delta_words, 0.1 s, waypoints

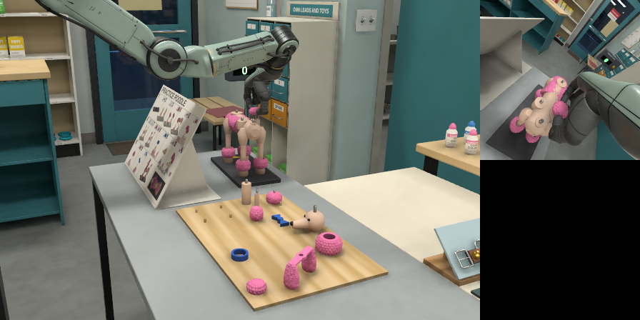R 51 346 1496, 0 100 0, -40 0 92, 19, tips 22 30 129, 23 82 130, 8 54 78, -13 50 70. Camera 1327, 0 32 95, 100 0 0

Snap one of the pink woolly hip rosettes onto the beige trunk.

R near 1 cw 1 close 15t500501499i501496499m500500500r500500500
